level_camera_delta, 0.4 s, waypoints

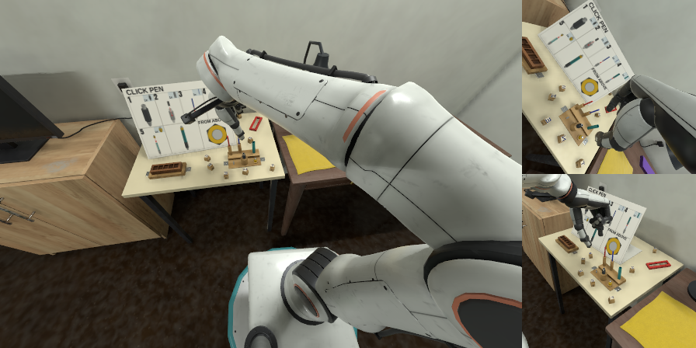R -91 374 506, 21 95 21, -48 -8 87, 38, tips 22 21 177, 22 100 178, 9 62 105, -14 57 95, -30 56 85. Base. Camera 605, 0 78 62, 100 0 0

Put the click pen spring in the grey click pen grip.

R488529504506482490478t500518500i500487500m500499501r500500500l500500500 B500500500
